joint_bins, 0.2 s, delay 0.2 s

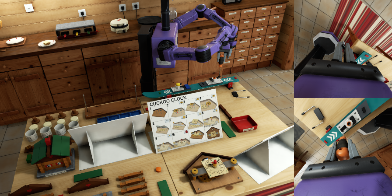R joints 102 34 89 102 62 118 123, 455 -89 229, -1 -4 -100, -100 6 1, 33. L joints 117 29 56 88 -39 -87 -62, 535 141 168, 0 0 -100, 70 -71 0, 12. Torso joints 737. Base. Camera 245 -1825 1078, -17 80 -57, 98 17 -6

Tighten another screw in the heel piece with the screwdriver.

134 127 123 128 133 125 87 1 128 128 128 128 128 128 128 0 128 128 128 128
